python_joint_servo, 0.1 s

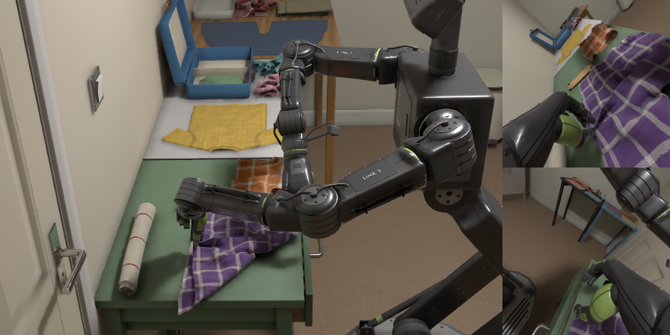R joints 90 21 -102 110 96 -41 -5, 331 76 888, -13 1 -99, 0 100 1, 45, tips 15 17 124, 24 77 125, 6 77 125, -10 40 66, -21 39 60. L joints 73 26 -76 53 108 -64 -74, 612 125 840, 14 -1 -99, -3 100 -1, 5, tips 15 -35 125, 24 -54 126, 6 -55 126, -10 -40 66, -22 -39 60. Torso joints 385. Base. Camera 398 1498 1828, 4 -87 -50, -100 -3 -3
right.servo_j([1.574, 0.375, -1.786, 1.916, 1.683, -0.720, -0.080])
right.gripper.move(0.045)
right.move_thumb(0.015, 0.017, 0.124)
right.move_index(0.024, 0.077, 0.125)
right.move_middle(0.006, 0.077, 0.125)
right.move_ring(-0.010, 0.040, 0.066)
right.move_little(-0.021, 0.039, 0.060)
left.servo_j([1.278, 0.452, -1.332, 0.921, 1.877, -1.116, -1.299])
left.gripper.move(0.005)
left.move_thumb(0.015, -0.035, 0.125)
left.move_index(0.024, -0.054, 0.126)
left.move_middle(0.006, -0.055, 0.126)
left.move_ring(-0.010, -0.040, 0.066)
left.move_little(-0.022, -0.039, 0.060)
torso.move(0.385)
base.move(0.000, 0.000, 0.000)

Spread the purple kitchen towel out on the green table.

right.servo_j([1.583, 0.394, -1.779, 1.938, 1.691, -0.730, -0.078])
right.move_thumb(0.015, 0.016, 0.125)
right.move_index(0.023, 0.077, 0.126)
left.servo_j([1.281, 0.502, -1.333, 1.010, 1.862, -1.092, -1.211])
left.gripper.move(0.000)
left.move_thumb(0.015, -0.040, 0.125)
left.move_index(0.023, -0.047, 0.125)
left.move_middle(0.006, -0.050, 0.126)
left.move_little(-0.021, -0.039, 0.060)
